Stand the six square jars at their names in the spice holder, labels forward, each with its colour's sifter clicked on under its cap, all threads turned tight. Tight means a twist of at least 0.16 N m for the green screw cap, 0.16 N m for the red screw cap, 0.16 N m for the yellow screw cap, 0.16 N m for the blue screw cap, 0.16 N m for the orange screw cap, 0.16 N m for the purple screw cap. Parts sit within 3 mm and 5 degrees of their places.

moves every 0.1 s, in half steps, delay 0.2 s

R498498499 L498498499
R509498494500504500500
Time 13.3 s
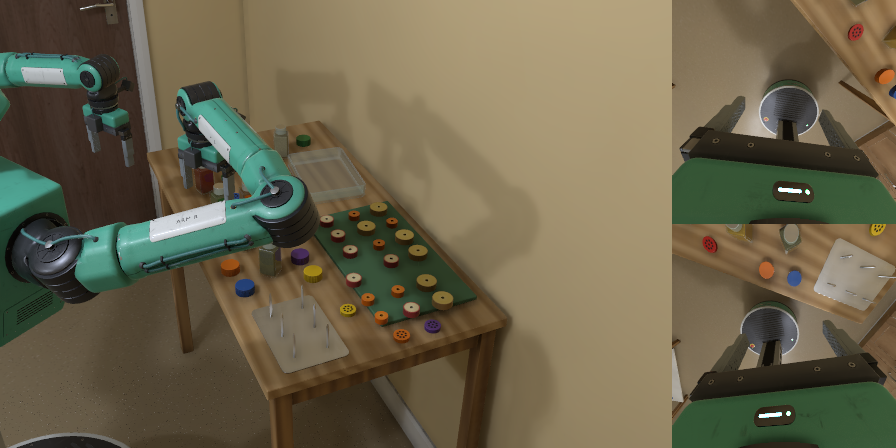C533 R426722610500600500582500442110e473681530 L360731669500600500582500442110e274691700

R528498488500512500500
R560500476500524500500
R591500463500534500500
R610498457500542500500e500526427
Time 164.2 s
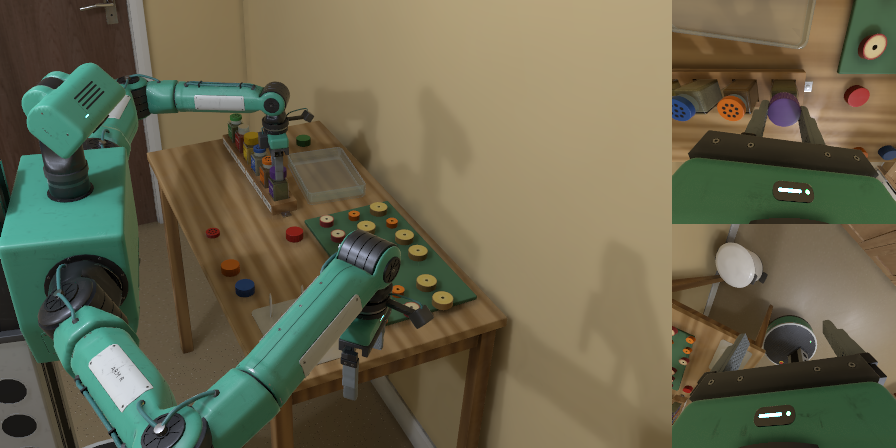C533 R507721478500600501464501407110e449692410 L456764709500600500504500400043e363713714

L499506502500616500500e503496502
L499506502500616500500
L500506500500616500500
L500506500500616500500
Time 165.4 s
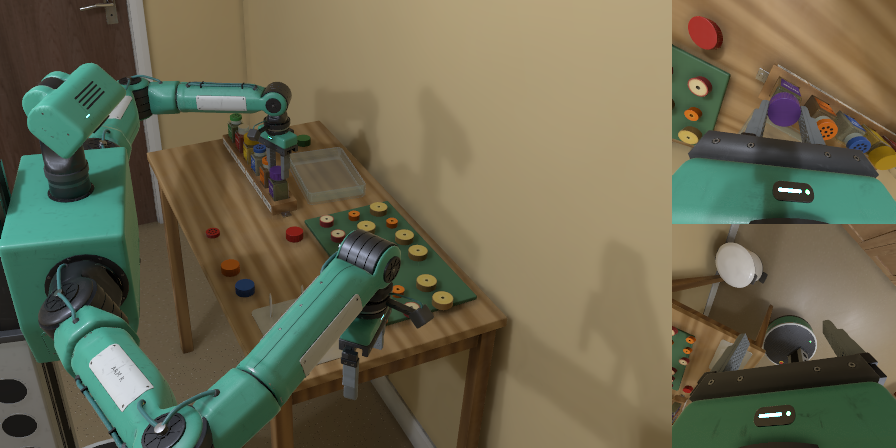C533 R507721479500600501464501407110e449692410 L456765709499600500448500586043e364713714

L498504499500524500500
hold
hold
L498504499500498500511
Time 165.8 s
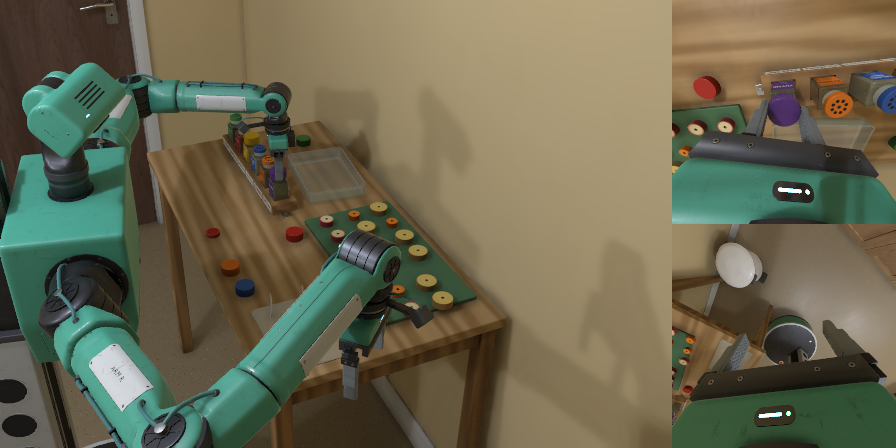C533 R507721479500600501464501407110e449692410 L456765709499600500487500599043e364713714

L498504499500488500500
L498502499500452500500
L496496499500412500500
L496496499500396500500
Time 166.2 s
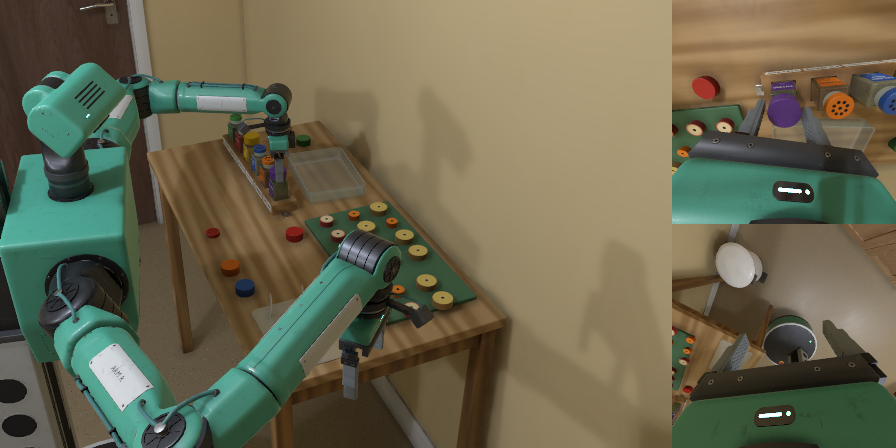C533 R508721479500600501464501407110e449693410 L457766709499600500478500598054e364713714

L498498499500394500500
L498498499500392500500
L498498499500392500500
L498498499502392501500
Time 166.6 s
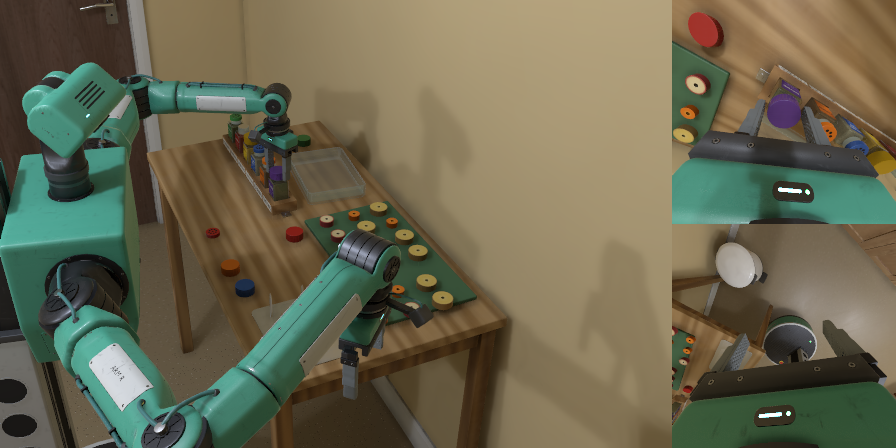C533 R507721479500600501464501407110e449692410 L456765709499600499410500544054e363713714

L498498499502392501500
L498498499500392500500
L498498499500392500500
L498498499502392501500e502498501
